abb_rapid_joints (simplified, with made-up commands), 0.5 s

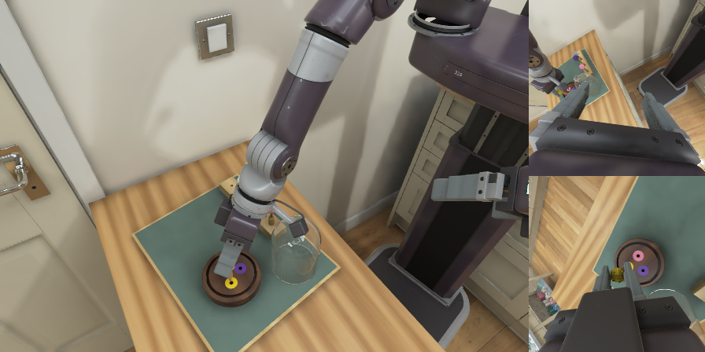R joints 1 53 49 45 -5 3 58, 621 -196 105, 49 -1 -87, -70 -60 -39, 27. L joints 2 36 7 116 55 53 -7, 374 53 299, -20 -65 -73, -69 62 -37, 94. Torso joints 930. Camera 778 92 651, -46 -53 -71, -75 67 -1
T_ROB_R: MoveAbsJ [0.6,53.0,49.5,44.9,-5.2,3.1,57.8], v10, fine, tool0;
T_ROB_R: g_MoveTo 26.6;
T_ROB_L: MoveAbsJ [1.6,35.9,7.0,116.2,54.5,52.6,-7.5], v10, fine, tool0;
T_ROB_L: g_MoveTo 94.0;
Set_torso [929.8];

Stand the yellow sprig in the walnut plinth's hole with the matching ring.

T_ROB_R: MoveAbsJ [0.3,56.6,50.5,40.6,-8.0,2.9,60.8], v50, fine, tool0;
T_ROB_R: g_MoveTo 24.3;
